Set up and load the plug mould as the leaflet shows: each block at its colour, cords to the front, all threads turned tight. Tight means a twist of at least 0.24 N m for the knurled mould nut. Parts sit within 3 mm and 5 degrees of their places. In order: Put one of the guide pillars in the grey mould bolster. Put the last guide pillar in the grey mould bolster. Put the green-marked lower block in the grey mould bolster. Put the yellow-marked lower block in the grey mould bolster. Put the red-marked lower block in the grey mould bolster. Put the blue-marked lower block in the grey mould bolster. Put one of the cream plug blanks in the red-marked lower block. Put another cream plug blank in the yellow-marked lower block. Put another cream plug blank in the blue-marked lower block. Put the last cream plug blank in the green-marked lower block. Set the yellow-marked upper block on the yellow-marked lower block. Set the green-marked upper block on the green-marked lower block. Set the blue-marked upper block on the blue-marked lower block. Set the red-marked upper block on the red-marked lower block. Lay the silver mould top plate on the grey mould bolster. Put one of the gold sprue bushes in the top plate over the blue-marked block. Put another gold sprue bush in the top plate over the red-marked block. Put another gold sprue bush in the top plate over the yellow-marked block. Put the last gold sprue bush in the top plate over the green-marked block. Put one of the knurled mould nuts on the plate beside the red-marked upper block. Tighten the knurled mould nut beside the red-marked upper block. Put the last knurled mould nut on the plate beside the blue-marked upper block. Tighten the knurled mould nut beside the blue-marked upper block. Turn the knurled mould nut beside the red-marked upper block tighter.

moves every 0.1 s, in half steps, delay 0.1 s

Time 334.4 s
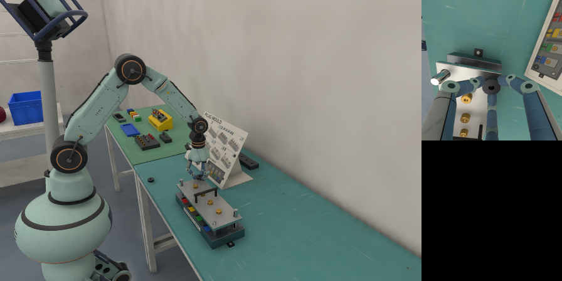C523 R485663534500600500600500495026t500478645i519509646m482511645e428538511

R496500498500616500500
R496500498500616500500
R496500498500614500500
R496500498500614500500i484490491m512486492
R498500500500616500500
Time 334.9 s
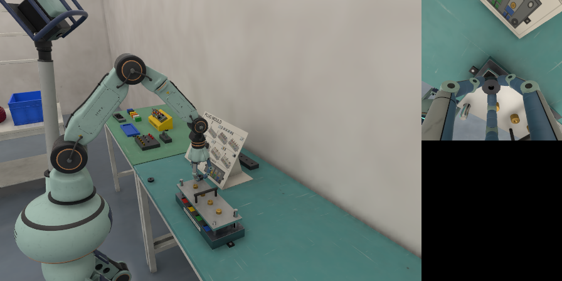C523 R485663534500600500552500415027t500478645i519509646m482511645e428538511

R498500500500616500500
R498500500500614500500
R498500500500614500500
R498500500500610500500t500511496i489492495m510491495
R500500500500592500500t500504499i496497499m503497499
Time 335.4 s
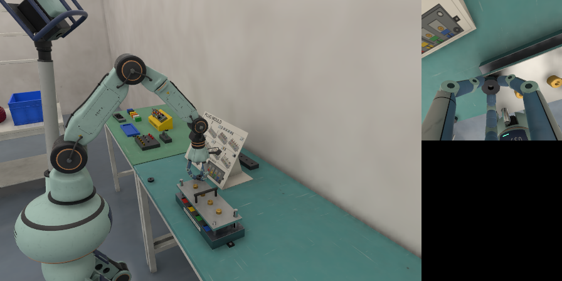C523 R485663534500600500449500414027t500477646i518509646m481510645e428539511

R500500500500564500500t500499500i501501500m499501500
R502498500500510500500t500497500i503502500m498501500
R504494500500458500500t500496500i504502500m497501500
R502494500500418500500
R500498500500394500500t500499500
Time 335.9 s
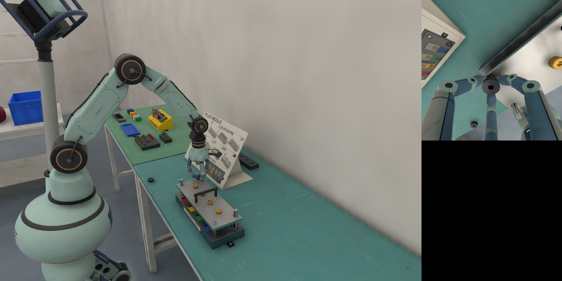C523 R485662534500600500438500422034t500473646i521511646m478512646e428538511

R500500500500384500500i502502500m499501500
R500500500500384500500t500499500i502502500m498502500
R500500500500382500500i502503500
R500500500500382500500m498502500
R500500500500384500500
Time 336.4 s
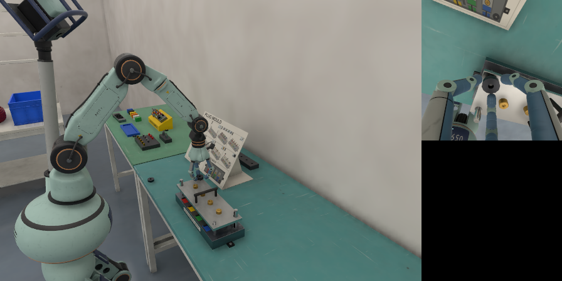C523 R485662534500600500541500409039t500472646i524513646m476513646e428538511

R500500500500382500500
R500502500500382500500
R500500500500382500500
R500500500498386500500
R500500500498384500500
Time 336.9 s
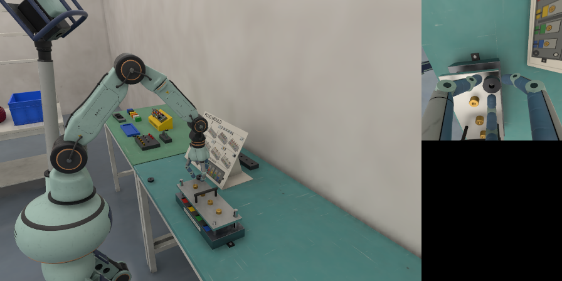C523 R485662534500600500600500497041t500472646i525514646m475514646e428538510

R500500500500384502500
R500500500500384502500
R500500500500384500500
R500500500500382500500
R500500500500384500500
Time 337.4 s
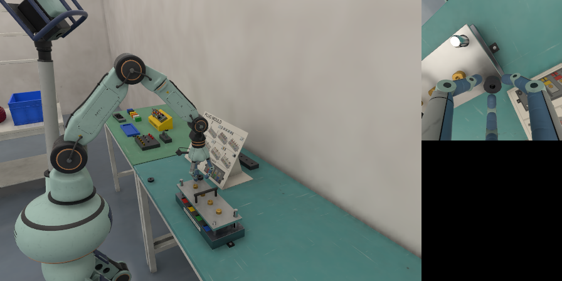C523 R485662534500600500547500588041t500472646i525514646m475514646e428538511

R500500500500384500500
R500500500498384500500
R500500500498384500500
R500500500500384500500
R500500500500382500500
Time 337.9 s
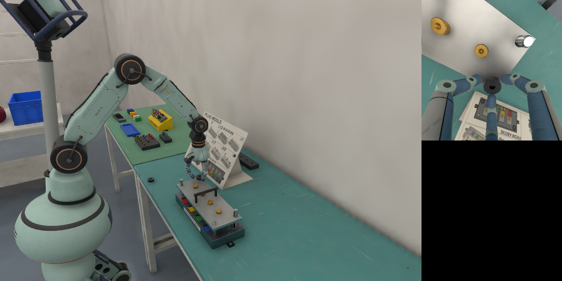C523 R485662534500600500442500582041t500472646i525514646m475514646e428538511

R500502500500384500500
R500504500500388500500t500505500i495497500m504498500
R500504500500406500500t500501500i498499500m501499500
R500502500500430500500t500506498i492495497m507496497
R500500500500462500500t500504500i496498500m503498500
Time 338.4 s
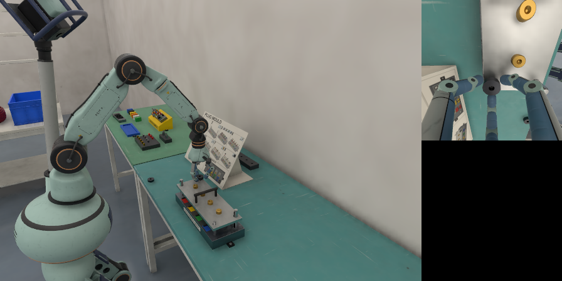C523 R485663534500600500400500496036t500474646i522513646m477513646e428539511

R500500500500488500500t500503501m502499501
Rt500502501i503502501m497502501
Rt500502499i496498498m504498499
R500500500500504500500t500508496i488493494m511494495
R500500500500526500500t500512494i482489491m518490491
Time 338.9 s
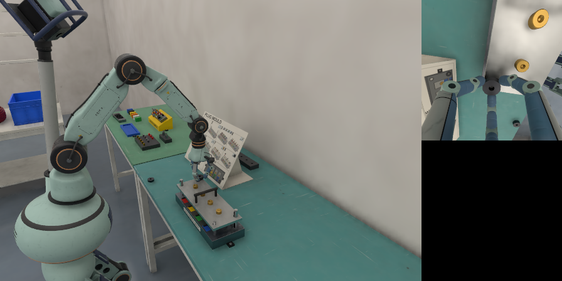C523 R485663534500600500401500485030t500478646i519511646m479512646e428539511

R500500500500552500500t500512494
R500498500500578500500t500511495i484492492
R500498500500600500500m515490492
R500498500500606500500
R502498500500608498500
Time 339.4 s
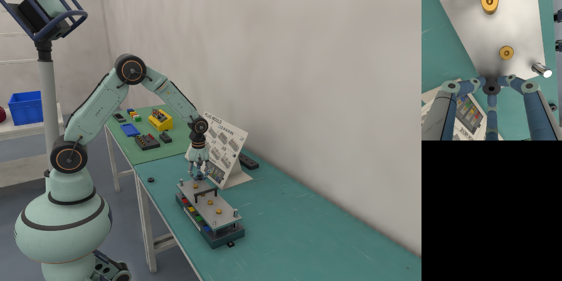C523 R485663534499600500413499550026t500479645i518509645m481512645e428539511

R502498500500608498500
R502498500500608500500
R502498500500610500500
R504498500500608500500i483493492m514489492
R504498500500608500500
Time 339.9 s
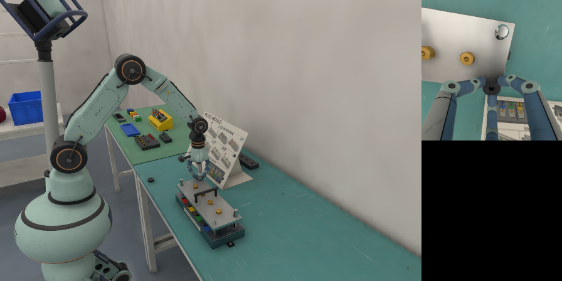C523 R485663534500600500499500600026t500479645i519509645m481512645e428539511

R504498498500608498500
R504500498500608498500
R502498498500610500500
R502498498500608500500
R502500496500610500500
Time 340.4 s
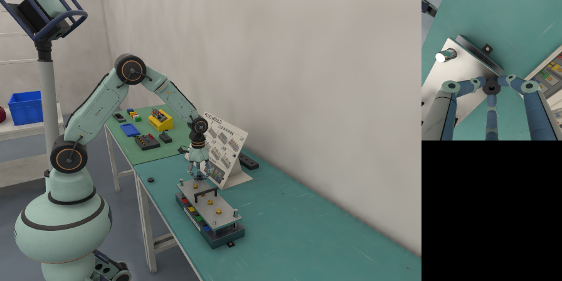C523 R485663534499600500585500553027t500479645i519509645m481511645e428539511

R502498496500610498500
R502498496500608498500
R502500496500608500500i482494491
R500500496500608500500
R500498496500610500500
